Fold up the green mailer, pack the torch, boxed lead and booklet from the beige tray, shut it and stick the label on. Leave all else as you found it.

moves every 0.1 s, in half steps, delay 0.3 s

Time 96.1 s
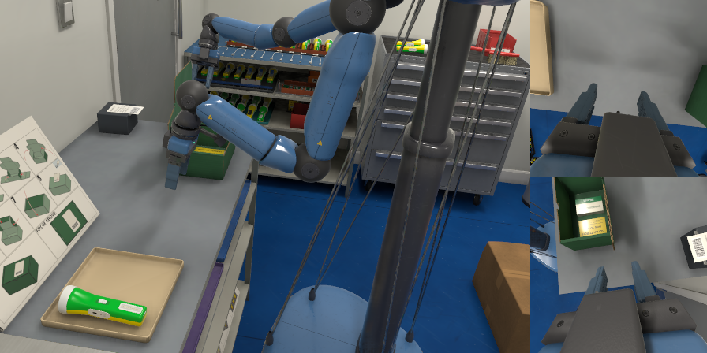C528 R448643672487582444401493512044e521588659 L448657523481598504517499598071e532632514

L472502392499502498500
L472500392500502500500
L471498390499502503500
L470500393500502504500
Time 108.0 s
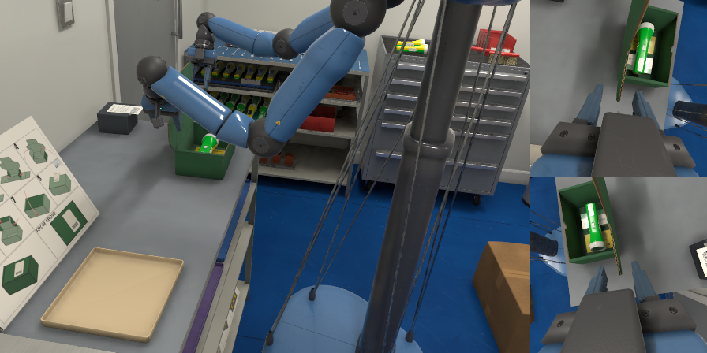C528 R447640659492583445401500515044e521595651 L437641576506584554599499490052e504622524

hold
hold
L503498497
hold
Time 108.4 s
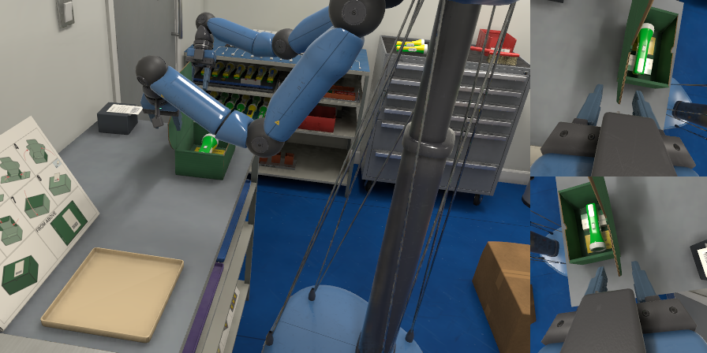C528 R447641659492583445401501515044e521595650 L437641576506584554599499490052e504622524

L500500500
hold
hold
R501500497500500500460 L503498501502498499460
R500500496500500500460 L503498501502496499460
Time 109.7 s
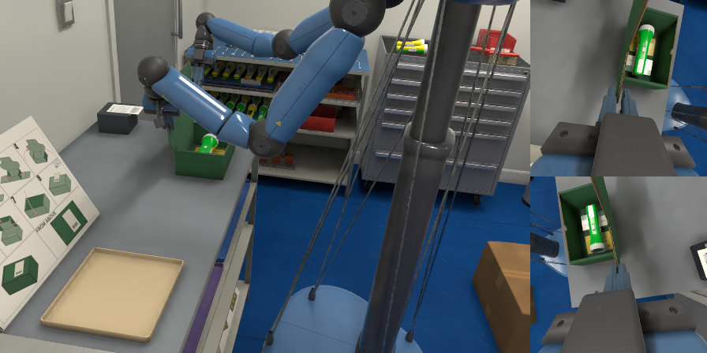C528 R448641658491583446402501518002e522597650 L437641576504583555600499494010e506623524

R516500493500534500500 L519498503500466500500
R516500493500534500500 L519500503501466502500
R517500490499534498500 L518500505500466500500
R517500488499536498500 L518498505500466500500
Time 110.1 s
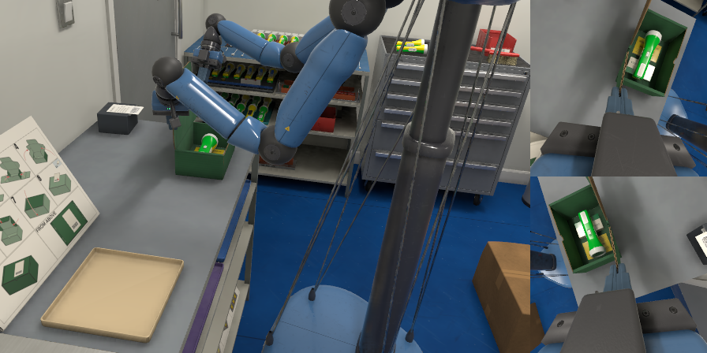C528 R451641657479583449408500539002e530607646 L441641576492583554599499517002e514627523

R515500489500534500500 L518500507500466500500
R514500487500534500500 L517500508500466500500
R513500485499534498500 L517500508500466500500
R513500485499534498500 L516500511500466500500
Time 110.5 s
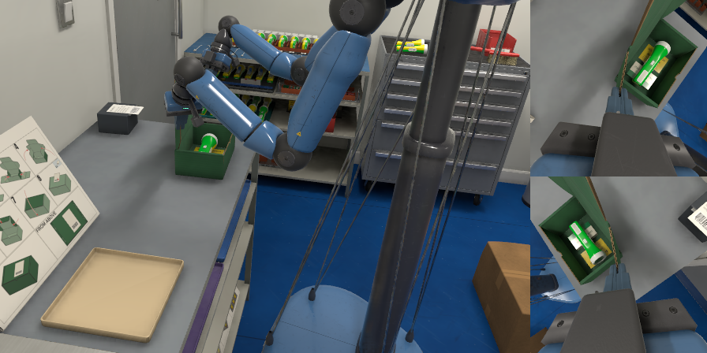C528 R454640655466583457422500563002e540616641 L445641577477583550591499542002e524630522

R511500486500534500500 L514500511500466500500
R511500484500532500500 L514500511500466500500
R510500483499532498500 L515498513500468500500
R508500483499534498500 L513498514500468500500
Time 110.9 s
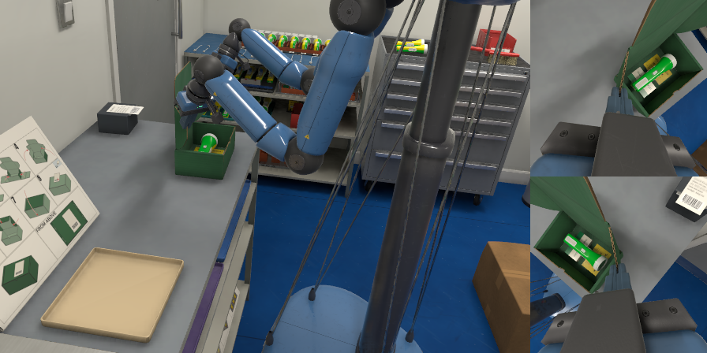C528 R457640652455584468442500581002e547622634 L448641579465583542576499565002e530631521

R508500483500534500500 L511500515500466500500
R507500482500532500500 L509500516500466500500
R505500482499532498500 L509500516500468500500
R503500481499532498500 L509500516500468500500
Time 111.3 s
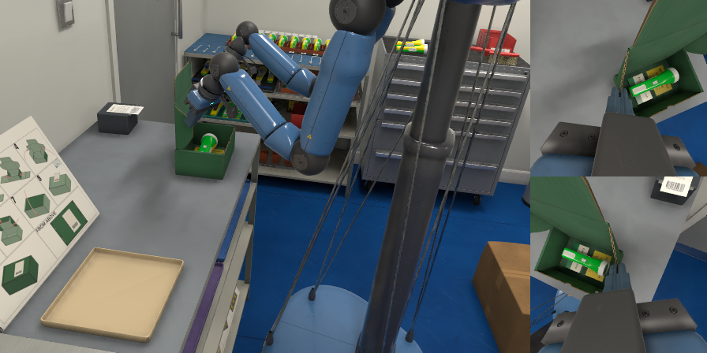C528 R459640648449584481465500594002e554626628 L451641582455583531556500583002e533632522

R503500481500534500500 L508500518500466500500
R503500481500534500500 L506500519500466500500
R500500480498532501500 L504500518500468500500
R499500483497530499500 L503498516499470498500
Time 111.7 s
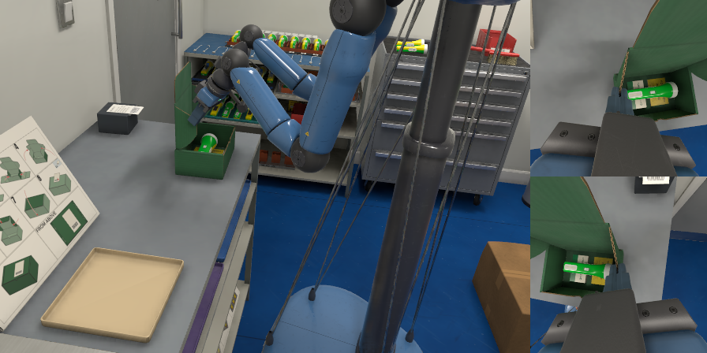C528 R460640644446584496491499600002e558629623 L453641586448583518532500595002e532631526

R500500489500518500500 L502498510499482498500
L502500504
R499500498498500501500
hold
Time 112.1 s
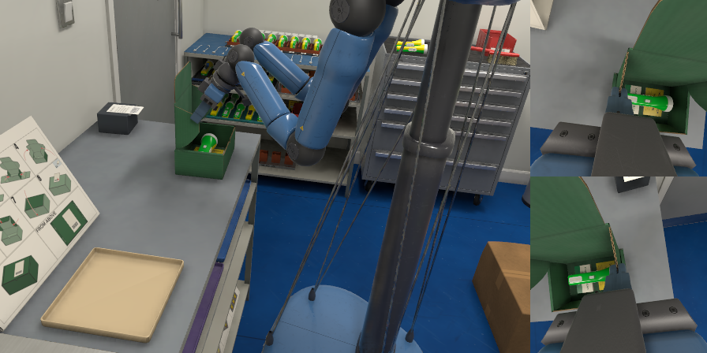C528 R460640641446584507512499599002e560629620 L454640589445584506511500599002e530630531

hold
R504504500500498500506 L507504501500500500506
R512510501499498503500 L514510502501498502500
R528524499500500511500 L529522500502500510500
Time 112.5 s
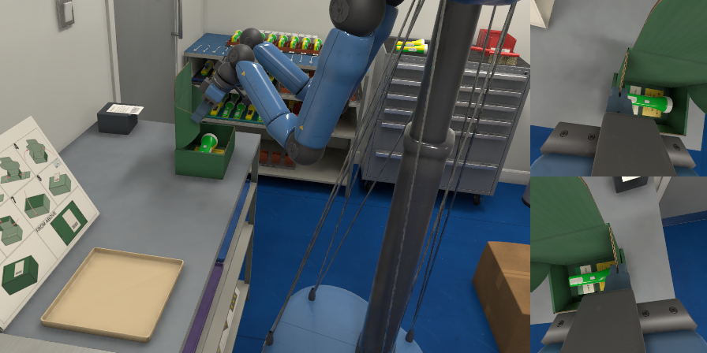C528 R460640641446584507512500599002e560629620 L454641589445584507512500599002e530630531

R540538496502500519500 L540536497501502517500
R540548496502500523500 L542546497502502523500
R535550495502500525506 L536550497502500525506
R527552497504500524500 L528552499503500523500
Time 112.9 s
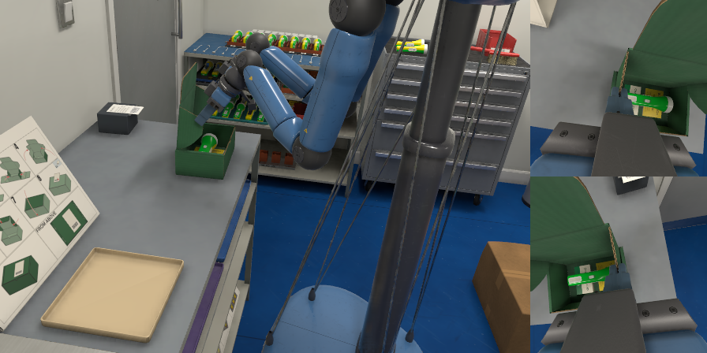C528 R465644641438578507512500599003e572632617 L459644589438578507511500599003e537632525

R521552497503500523500 L522552499503502523500
R514548498503498521500 L515550500503502521500
R510540498503500516500 L511542500503502516500
R506524499503500507500 L504526500501502508500
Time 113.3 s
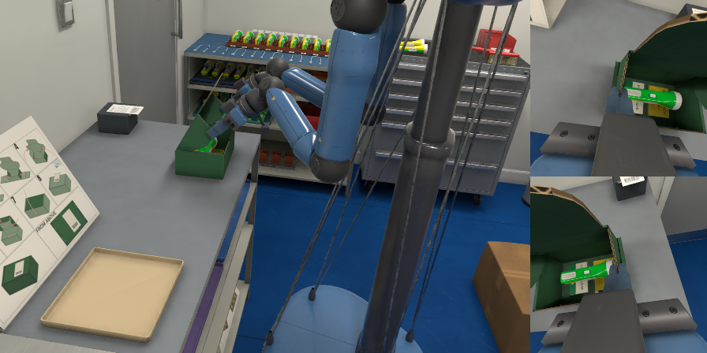C528 R472654640424564509512501599003e591633611 L466654588423564508510500599003e545633513

hold
R500504500500500500500
hold
hold
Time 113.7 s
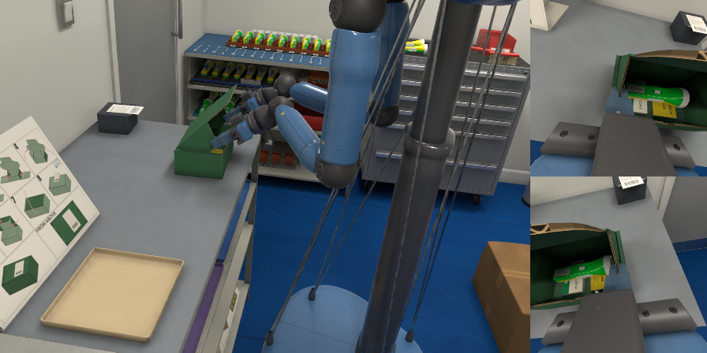C528 R474659640419557510512500599002e597632609 L468659588418557509511500599003e547633510

R497502499501500497514
hold
hold
hold
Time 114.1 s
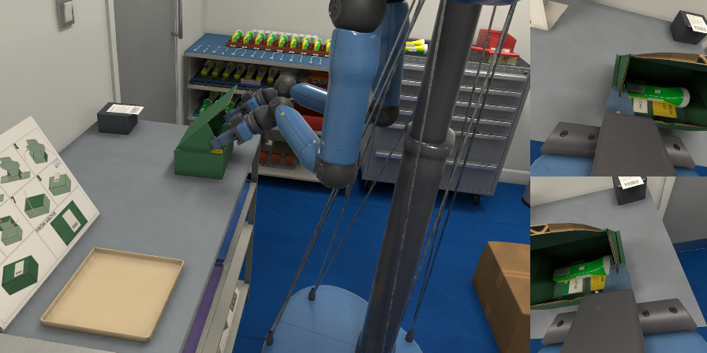C528 R474659640418557510512500599002e597632609 L468660588418557509511500599002e547633510

hold
hold
R504496500
R523484498
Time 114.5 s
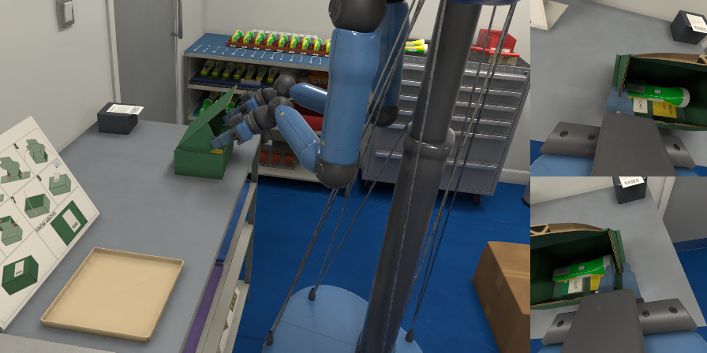C528 R473660640419558510512500599016e597632609 L468660588418557509511500599002e547633510

R543468494
R556454488496498495500
R562446481491498491500
R561436475490498487500
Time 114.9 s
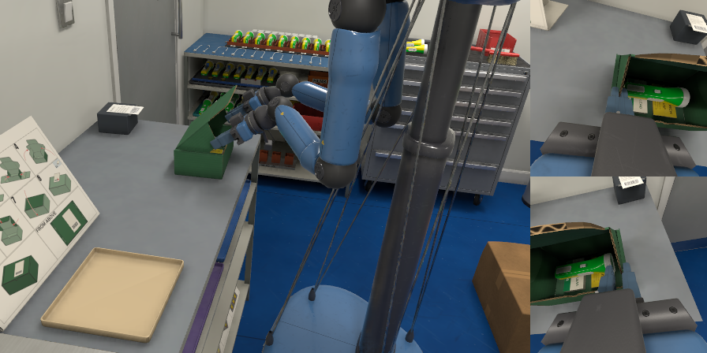C528 R478656639419558510512500599016e601631608 L468660588418557509511500599002e547633510

R550428469486498484500
R518424461485496480500
R482424455484496479500
R462424453485498480500
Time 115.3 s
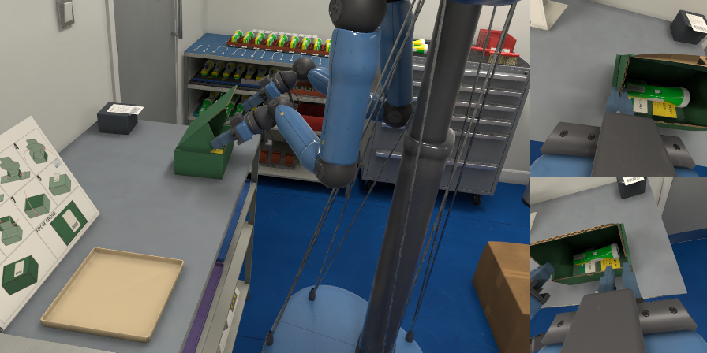C528 R492642634424565504511507599016e606630605 L468660588418557509511500599002e547633510

R455424452485498480500
R450434450486496482500
R442452449489496485500
R438498459493498490500
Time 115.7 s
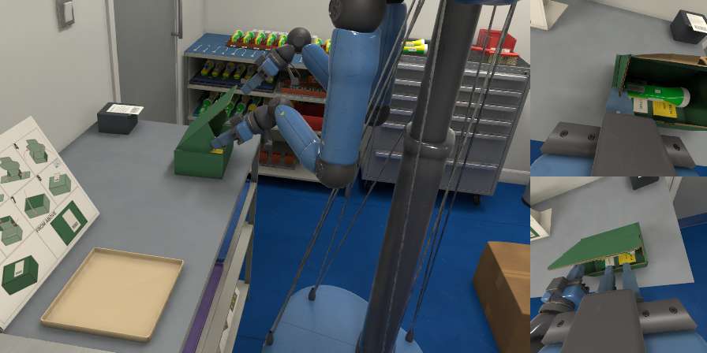C528 R487627625433575496510515598016e591633612 L468660588418557509511500599002e547633510

R444540472
R476546485
R505532496
R511516500
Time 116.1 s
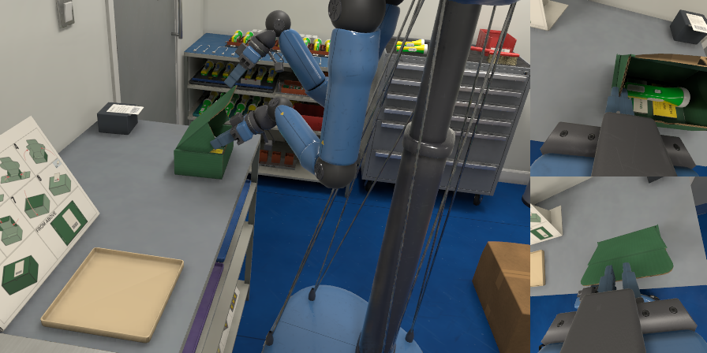C528 R474622615441580489510520597016e566631615 L468660588418557509511500599002e547633510

hold
R500502500
hold
hold
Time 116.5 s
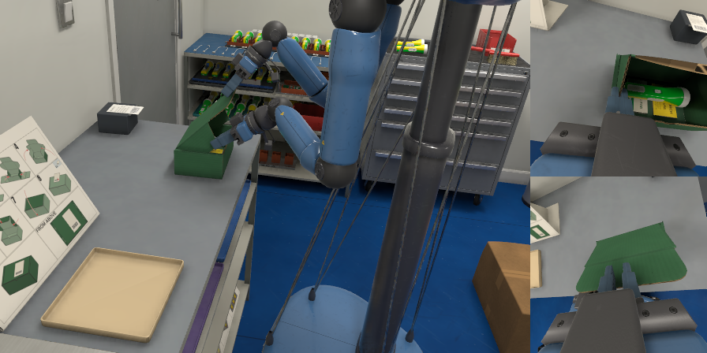C528 R474628614441580489510521597016e570632614 L468660588418557509511500599002e547633510

hold
R500502500
hold
hold
hold
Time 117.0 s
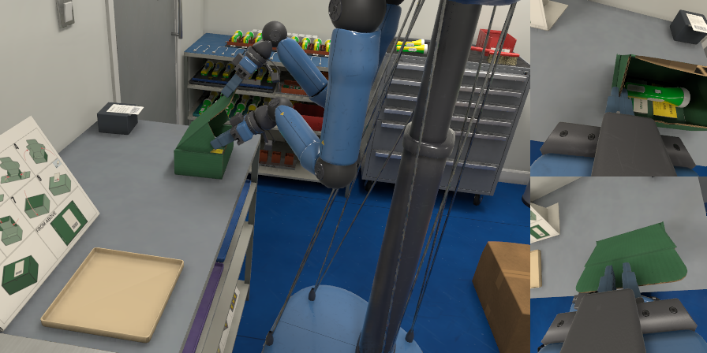C528 R474628614441580489510521597016e570632614 L468660588418557509511500599002e547633510

L500500500500500500540
L500500500500500500540
L500500500502500499540
L500500500502500499540
L500500500500500500540
L500500500500500500540
L500500500500500500540
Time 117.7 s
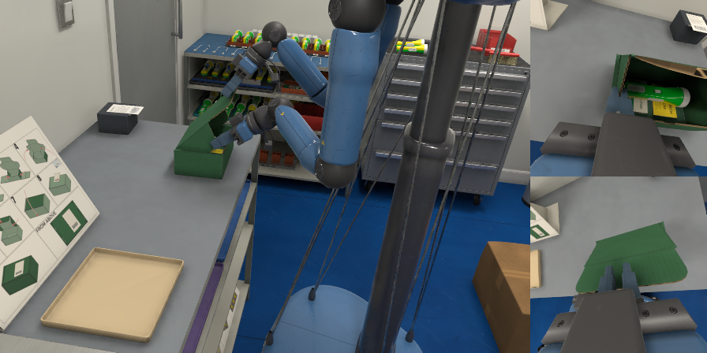C528 R474629614441580489510521597016e570632614 L468660588418557509511500599009e547633510

L500500500500500500540
L500500500500500500535
hold
hold
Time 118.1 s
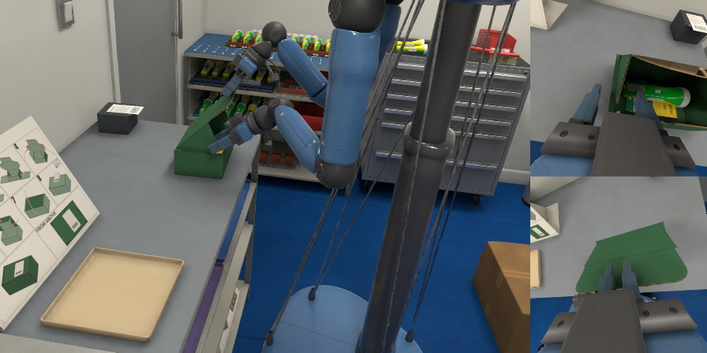C528 R474629614441580489510521597016e570632614 L468660588418557509511500599066e547633510

hold
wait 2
L516490491
L542472477501502497500
L543468453500506491500
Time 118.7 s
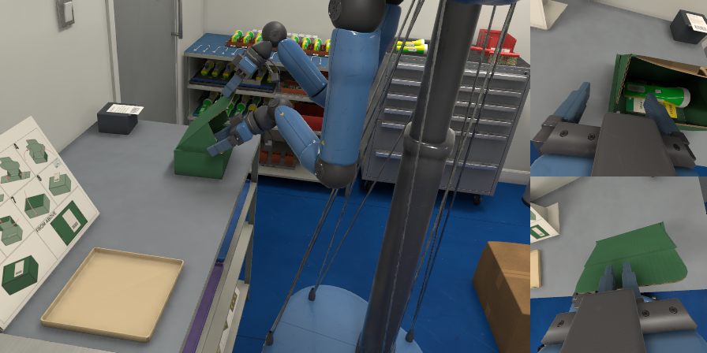C528 R474629614441580489510521597016e570632614 L467660588418557509511500599094e547633510

L514476424502512484500
L488484413503518477500
L474484426503520472500
L463482451503520472500
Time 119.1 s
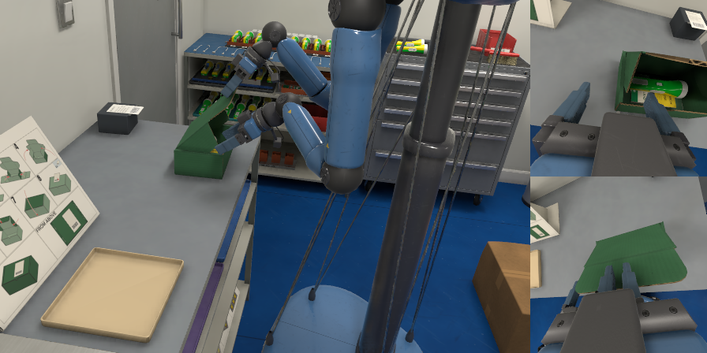C528 R474629614441580489510521597016e570632614 L474655581422561512515499599094e550632503

L453482482502522475500
L444480503502522475500
L441478511503522472500
L441480511502522471500
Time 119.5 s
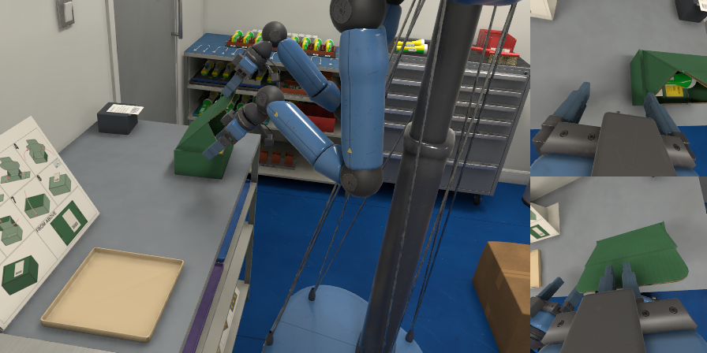C528 R474628613441580489510521597016e570632614 L466651566441576527531490595094e559632502

L441480511503522472500
L445480518503522472500
L452486530503522472500
L460492548503522472500
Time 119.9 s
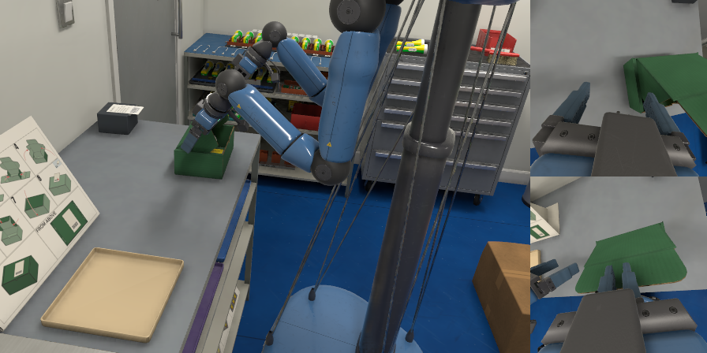C528 R474629614441580489510521597016e570632614 L453646569464585538544480588094e538633516

L467500569501522473500
L474508584501522473500
L479512592503522472500
L481512596503520472500
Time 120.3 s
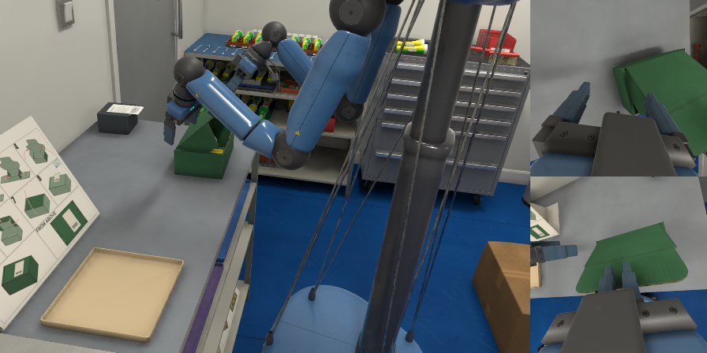C528 R474629614441580489510521597016e570632614 L444644577487589543552469580094e521629523

L482514598503520472500
L489520594504520474500
L502530589504518479500
L513536579503514481500
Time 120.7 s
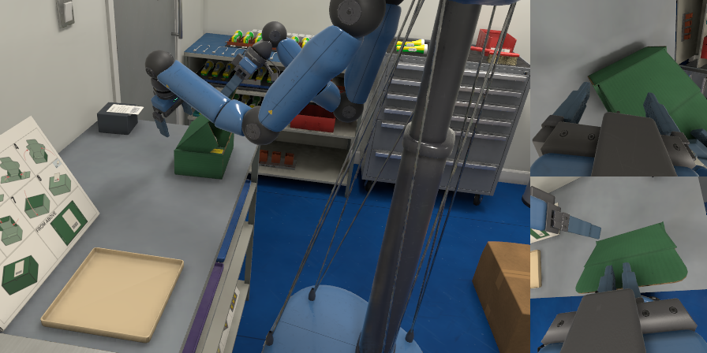C528 R474629614441580489510521597016e570632614 L439647597514588545556456570094e502619534

L518536566502510486500
L521536557502508490500
R508492499 L521534548501506493500
R527472497 L520528531
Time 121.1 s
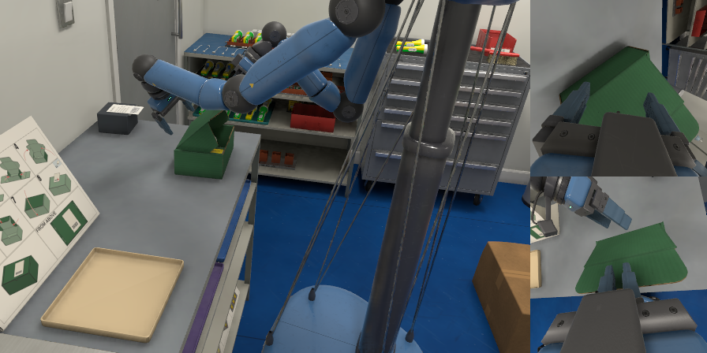C528 R474629614441580489510521597016e570632614 L440654616535583544556444561094e488604547

R540464496 L515520515500500500500
R541482495501500502500 L511510504
R533504494 L507500501
R515506495
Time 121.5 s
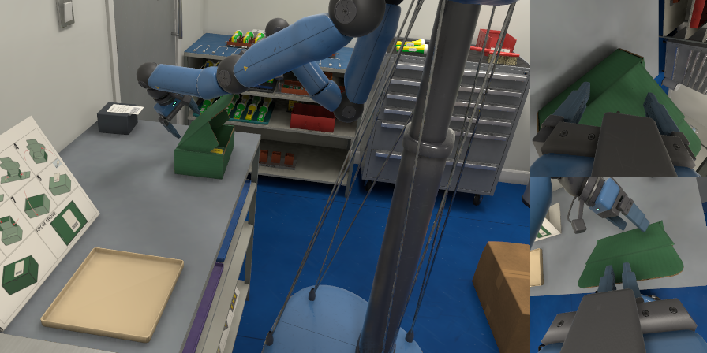C528 R479624613441580489510521597016e571632614 L444661625541581543556441559094e484594556

R504502498
hold
hold
hold
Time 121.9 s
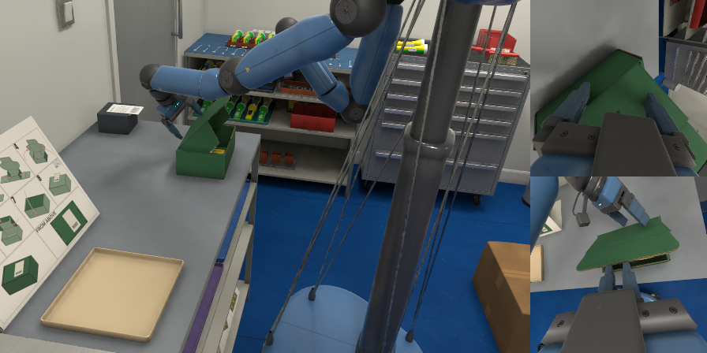C528 R483624612440579490510520597016e576633614 L445661625540581543556441559094e485595555

R486492502498500501500
R474488505
R484500503500500504500
R502516499501500508500
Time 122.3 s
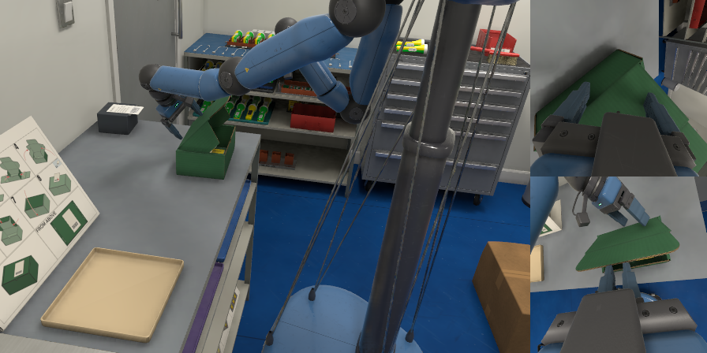C528 R482624613440579489510521597016e575633614 L445661625540581543555441558094e485595555

R527534497501502513500
R540550496502504514500
R535552495503504516500 L500498500
R523546498501504517500
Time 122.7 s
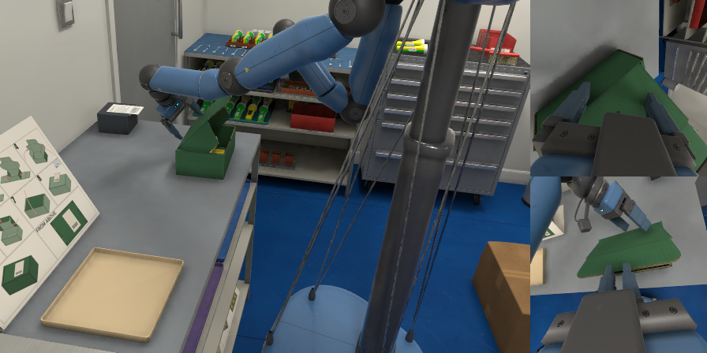C528 R482627613435576490509521597016e581633613 L445661625541581543555441559094e485595555

R513548499501504517500
R504554498501502517500
R493560499502502514500
R483560501500502511500
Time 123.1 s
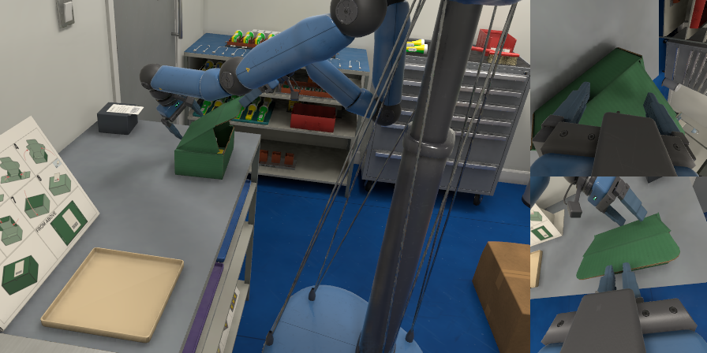C528 R488637612426567493510521597016e604631612 L445661625540581543556441558094e485595555

R475556502500500509500
R472548501
R470536500499500498500
R471528498498498490500
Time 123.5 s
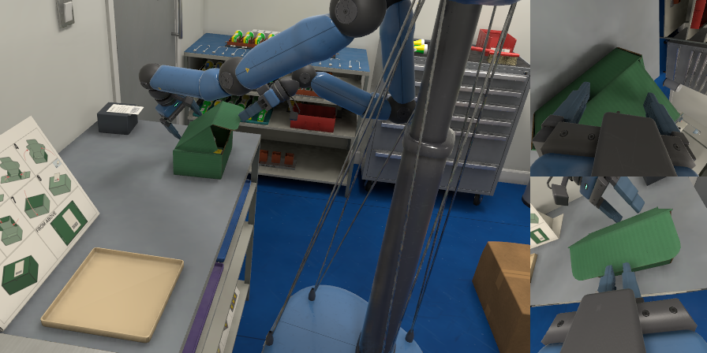C528 R486649612421561494509521597016e611629612 L444661625539581543557442558094e485595555

R475526498498496486500
R480524500500496485500
R489516500500498489500
hold
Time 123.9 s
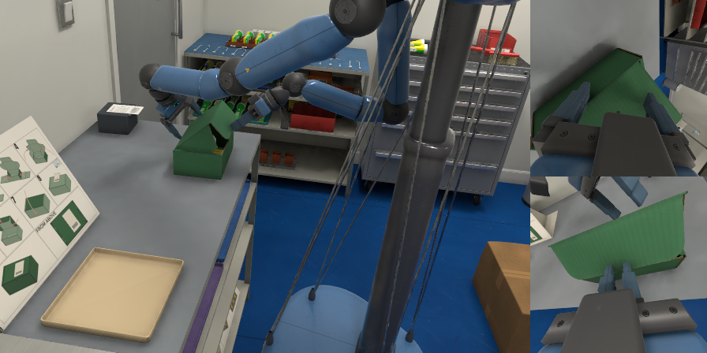C528 R481656612423564493510521597017e605631612 L445661625540581543556442558094e485595555

hold
R490498498 L504504500501500513500
R479496496 L507506501503500527500
R485506496500502500500 L511504500504500529500
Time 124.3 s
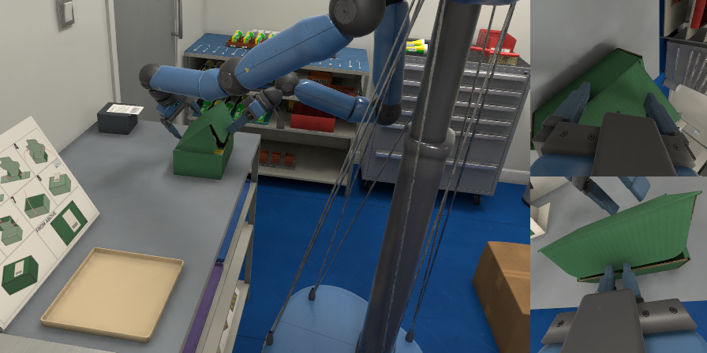C528 R479658613427568493510521597016e600632612 L445661625540581543556441558094e485595555

R497518499 L510508498504500529500
R506524499 L508510499502500530500
R506522499 L508510499502500530500
R504516500 L506510499504502529500
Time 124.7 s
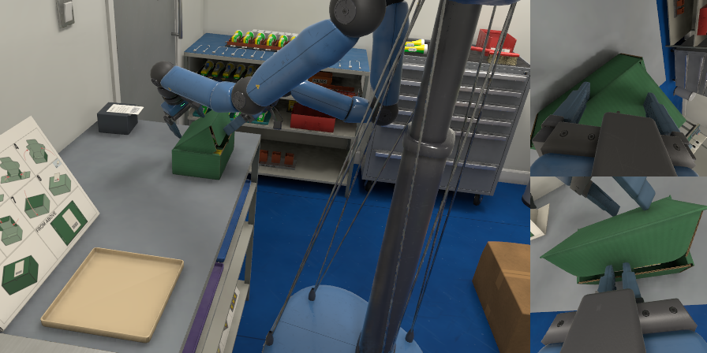C528 R476659612428569493511521597016e597632613 L446661625524586545566451557094e494606551

R503508503 L504510500502502530500
R518492516 L504510500503502531500
R535474535504498498500 L505510498504500533500
R534466553507498495500 L505512498503500536500
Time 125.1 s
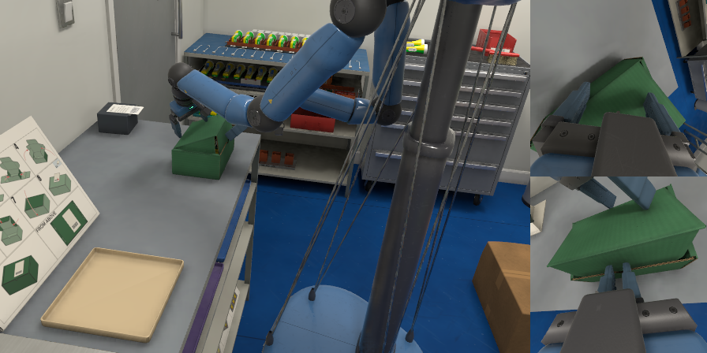C528 R478663612428569493511521597016e600632612 L447662625502588547576468556094e507617546

R520466565508500492500 L504512500504500538500
R510466572509500491500 L503512501503500536500
R504468575510500493500 L502510499501502532500
R499480557498506496500 L500510500501502528500
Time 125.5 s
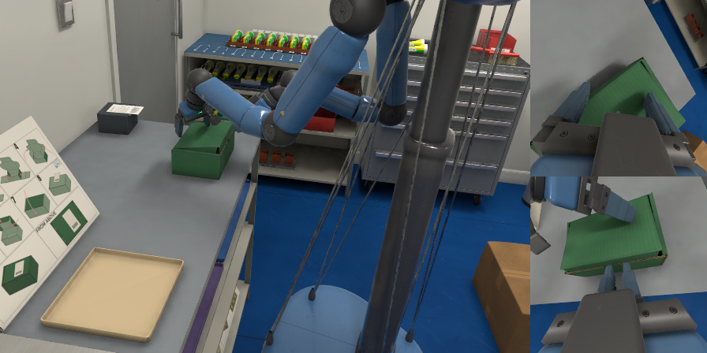C528 R484658621429570495510518598016e603631610 L448664625481585550582485556094e515623542

R491490535483516501500 L500510500501500522500
R486498524476520504500 L500512500499500513500
R484498523473522508500 L499514498
R484498523473522508500 L505492482496500500500
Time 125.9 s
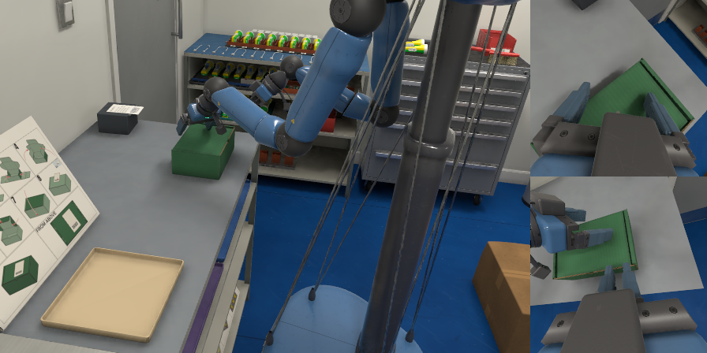C528 R485652635431573497516519597016e596632609 L448664625462576553583503556094e524627536

R486500522472520506500 L512464462493500499500
R487496519472520506500 L503452437489498494500
R488494518473520508500 L494464413483494486500
R488496518475520507500 L487476401479492481500
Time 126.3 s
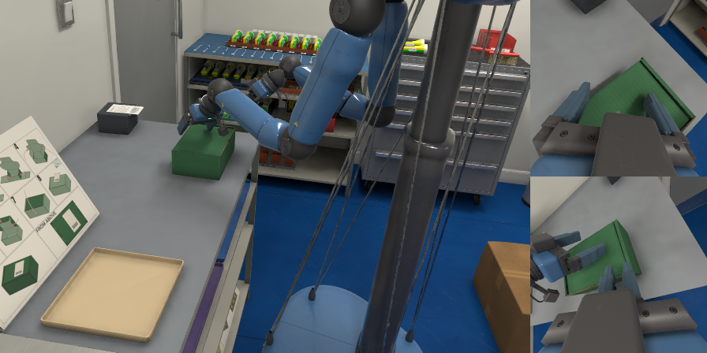C528 R482652639428569494528537588016e594633609 L449662622461576552583504556094e526628534

R487498521474522505500 L482482399477492477500
R486498522472522506500 L479484398477492477500
R486498522473520508500 L480484400478492479500
R487498521473520508500 L490488432483494486500
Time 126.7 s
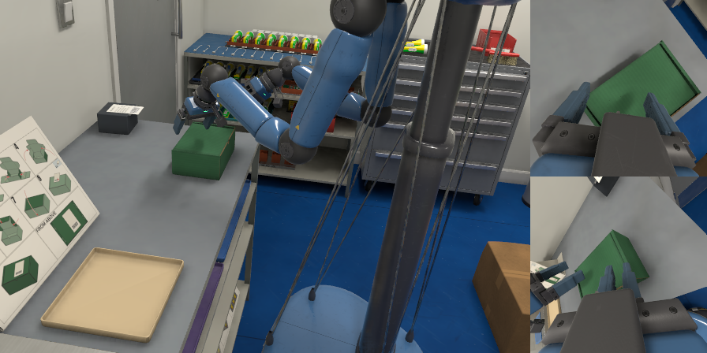C528 R479651643423564492539556573016e591633609 L448655603468586540581503559094e525629531

R487496521473520508500 L497492473
R487496521472520506500
R488496523474522505500 L500500500
R487498521475520507500
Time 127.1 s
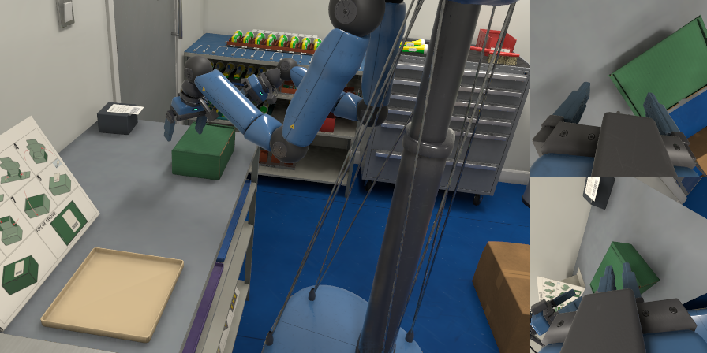C528 R475651649418557491546574549016e589633611 L445652586478594527578500562094e520628530

R487498521475520507500
R493498514482514504500
R498498505
hold
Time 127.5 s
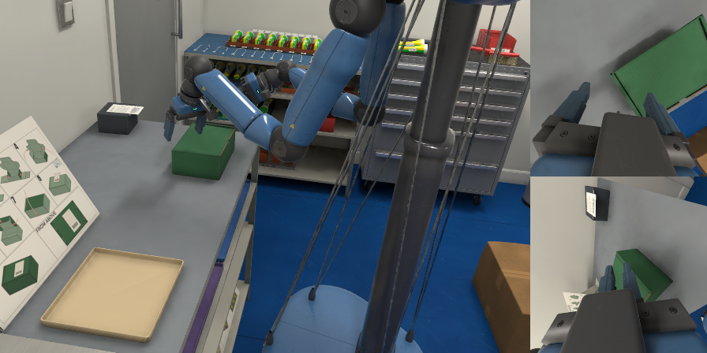C528 R472650654415552493549584525016e587633612 L445652586478594527578501562094e520628530

hold
hold
hold
L498500501
hold
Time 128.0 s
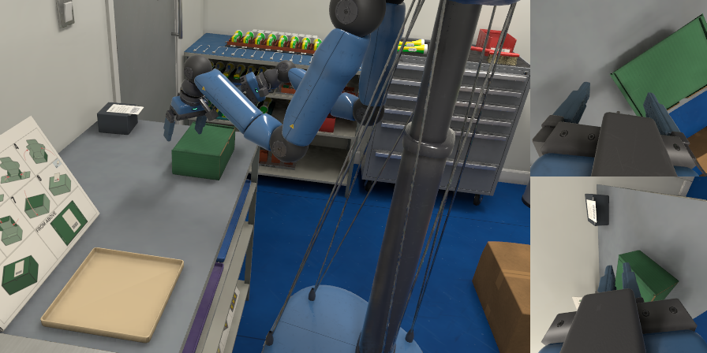C528 R472650654414551494549585522016e586633612 L445652586478594527578501562094e520628530

hold
L500500500
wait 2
B501495503
B504485509
B508473516
